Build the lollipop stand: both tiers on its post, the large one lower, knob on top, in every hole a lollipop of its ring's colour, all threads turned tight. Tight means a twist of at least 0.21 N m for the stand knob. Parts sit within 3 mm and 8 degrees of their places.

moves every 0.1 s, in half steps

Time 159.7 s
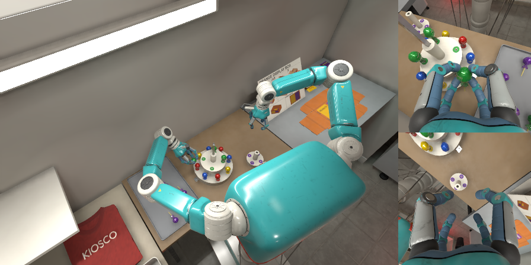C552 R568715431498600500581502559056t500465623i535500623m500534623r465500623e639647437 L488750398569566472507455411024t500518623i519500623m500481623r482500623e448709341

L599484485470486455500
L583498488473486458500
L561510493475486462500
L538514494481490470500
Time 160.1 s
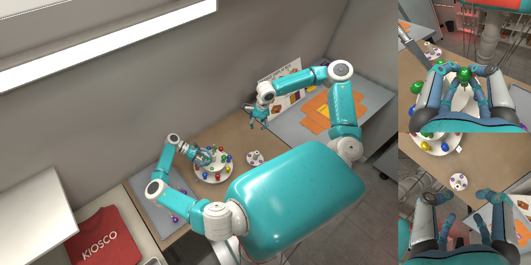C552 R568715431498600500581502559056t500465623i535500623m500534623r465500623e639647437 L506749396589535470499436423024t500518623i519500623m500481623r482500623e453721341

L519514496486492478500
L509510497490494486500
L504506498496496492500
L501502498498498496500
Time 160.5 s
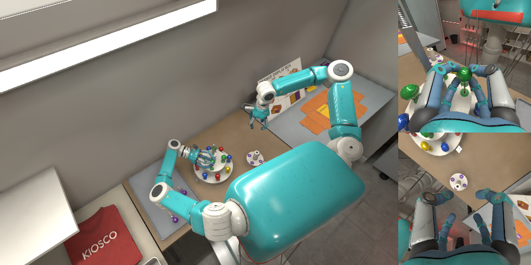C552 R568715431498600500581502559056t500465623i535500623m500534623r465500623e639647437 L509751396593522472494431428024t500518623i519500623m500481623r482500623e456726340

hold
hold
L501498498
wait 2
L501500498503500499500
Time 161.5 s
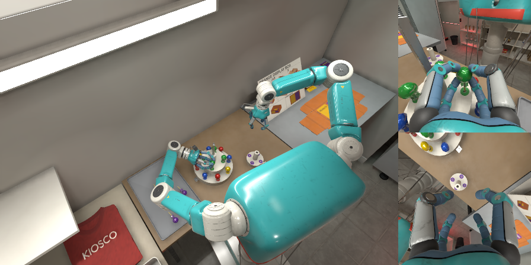C552 R568715431498600500581502559056t500465623i535500623m500534623r465500623e639647437 L509753396594521472493432427024t500518623i519500623m500481623r482500623e457727340

L501508498
L499508497
L501508498
L501508498
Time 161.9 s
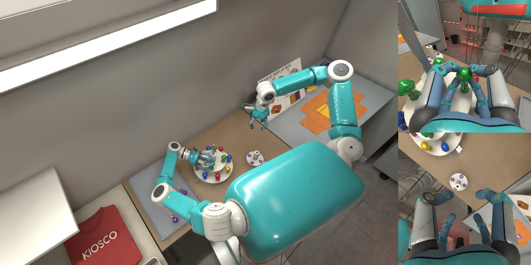C552 R568715431498600500581502559056t500465623i535500623m500534623r465500623e639647437 L509756396594521472494432427024t500518623i519500623m500481623r482500623e458728340

L501508498
L501508498
L501508498
L501506498m501521489
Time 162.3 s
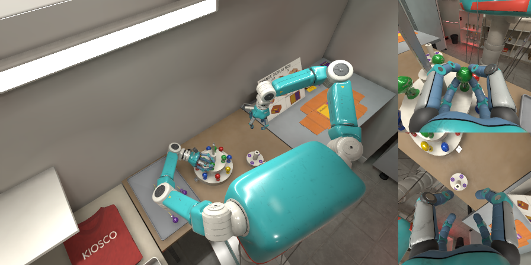C552 R568715431498600500581502559056t500465623i535500623m500534623r465500623e639647437 L509758396594521472494432427024t500518623i519500623m500481623r482500623e459729340

L501502498m501521489
Lm501521489
Lm501521489
Lm501521489
Lm501521489
Lm501521489
R502504497500498500500t500505500i495500500m500495500r506500500 Lt500493497i489500496m501511496r510500496
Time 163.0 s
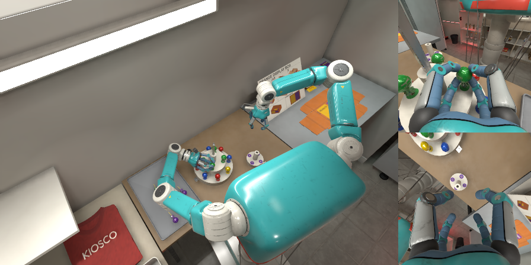C552 R568715431498600500581502559056t500465623i535500623m500534623r465500623e639647437 L509759396594522472494432427024t500518623i519500623m500481623r482500623e459729341

R504518493500496500500 L498498499t500501500i499500500m500501500r501500500
R508536488501492498500t500505500 Lt500502500i501500500m500499500r499500500
R512554486501488498500r503500499 L497496501502502501500t500503500i502500500m500497500r497500500
R515572481500486500500t500506498i491500498m500491498r509500497 L493494500506504506500t500503499i503500499m500496499r496500499
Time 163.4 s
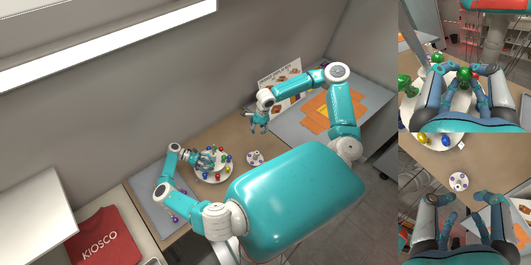C552 R569723429499600500577501563046t500470623i530500623m500530623r471500623e638650438 L509759396593522472494432427028t500521623i522500624m500479624r480500623e459728341

R518588476502484501500t500502499i498500499m500498499r503500499e493538514 L487492501508504510500t500505499i505500499m500495499r494500499
R520598475502480501500t500500501i500500501m500500501r499500500e487544515 L481490499510506514500t500504500r495500500
R519600472500478500500t500498501i503500501m500503501e486550517 L472490495515510517500i503500500
R517590475500482500500i502500501r497500501 L459490489519510522500
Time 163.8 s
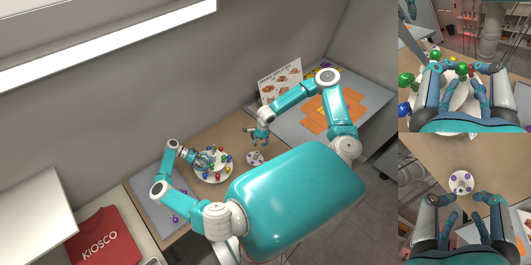C552 R573744424499600500568500574043t500472623i528500623m500528623r473500622e636660442 L504758396589534469496438422037t500525623i526500623m500475623r475500623e456724341

R512574482500486500500 L446492483523510527500
R508552488500488500500 L430496475528514531500e456458473
R504534493500492500500 L413500465530516535500
R501518498 L402504460529516539500
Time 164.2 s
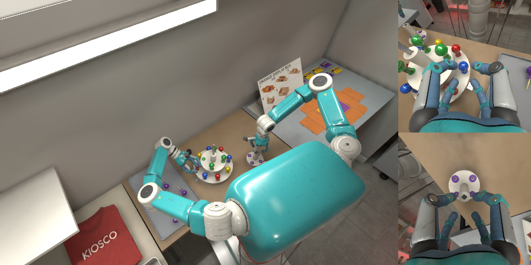C552 R575758422499600500561500580044t500472623i529500623m500528623r472500623e634668444 L486758390572563471501457410038t500526623i526500623m500474623r474500623e447716335

R501508498 L397506457527516538500
R501502498502498501500 L398508455526518537500
L397512457524518536500
R501496498500500500500 L397514457524520536500
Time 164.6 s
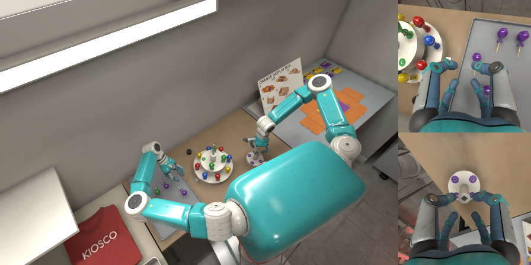C552 R575759422499600501560500580044t500472623i529500623m500528623r472500623e634669444 L465761381551582477499473404038t500526623i526500623m500474623r474500623e439708322

L398516458523522537500
L400518462525524538500e480466443
L404522464526526540500
R500498500 L422522469525526538500
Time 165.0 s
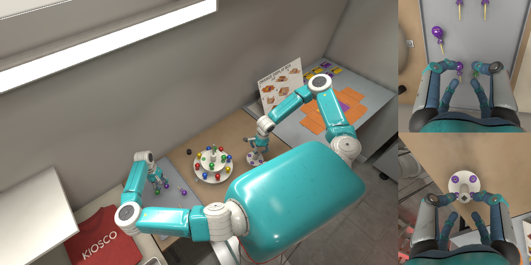C552 R575759422499600501560500580044t500472623i529500623m500528623r472500623e634669444 L440767372518598489485492402038t500526623i526500623m500474623r474500623e435701309

L451520479521522533500
R501498498 L476516489516514523500
L490510493512508515500
L497504498508506510500
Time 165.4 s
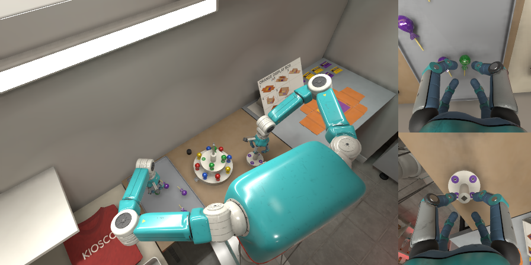C552 R575759422499600501560500580044t500472623i529500623m500528623r472500623e634669444 L434770371502600498476499403038t500526623i526500623m500474623r474500623e434699301

hold
hold
L501498498
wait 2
L501516498
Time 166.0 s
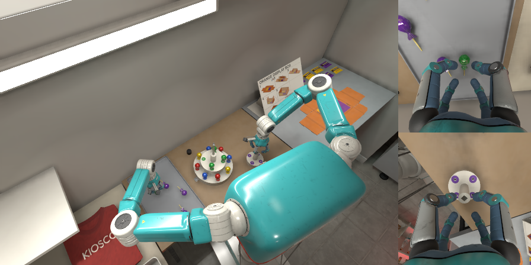C552 R575759422499600501560500580044t500472623i529500623m500528623r472500623e634669444 L434771370500600500474500403038t500526623i526500623m500474623r474500623e434699301

L501534498502500501500
L501548498
L500552500
L503544499
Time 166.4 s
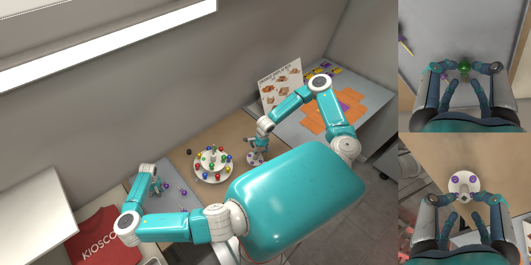C552 R575759422499600501560500580044t500472623i529500623m500528623r472500623e634669444 L434781370500600500474500403038t500526623i526500623m500474623r474500623e435704302

L501530498
L499516497
L501506498
hold
